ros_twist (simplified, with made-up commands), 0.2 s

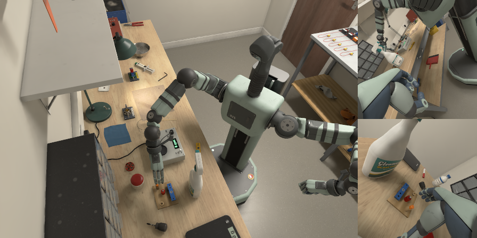R 599 -131 101, 0 0 -100, 64 77 -1, 81, tips 12 -17 99, 18 97 100, 3 96 102, -11 97 98. L 249 430 115, -1 0 -100, -34 94 0, 6, tips 14 -26 90, 15 -53 92, 5 -36 63, -9 -34 56. Base. Camera 924 238 1115, -48 -39 -79, -65 76 2

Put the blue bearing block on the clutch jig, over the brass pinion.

right_twist: {linear: {x: 0.041, y: 0.208, z: -0.056}, angular: {x: 0.00, y: 0.00, z: 0.43}}
right_gripper: {position: 0.081}
right_thumb: {thumb_x: 0.000, thumb_y: 0.000, thumb_z: 0.000}
right_index: {index_x: 0.000, index_y: 0.000, index_z: 0.000}
right_middle: {middle_x: 0.000, middle_y: 0.000, middle_z: 0.000}
right_ring: {ring_x: 0.000, ring_y: 0.000, ring_z: 0.000}
left_twist: {linear: {x: 0.000, y: 0.000, z: 0.000}, angular: {x: 0.00, y: 0.00, z: 0.00}}
left_gripper: {position: 0.006}
left_thumb: {thumb_x: 0.000, thumb_y: 0.000, thumb_z: 0.000}
left_index: {index_x: 0.000, index_y: 0.000, index_z: 0.000}
left_middle: {middle_x: 0.000, middle_y: 0.000, middle_z: 0.000}
left_ring: {ring_x: 0.000, ring_y: 0.000, ring_z: 0.000}
cmd_vel: {linear: {x: 0.000, y: 0.000}, angular: {z: 0.00}}
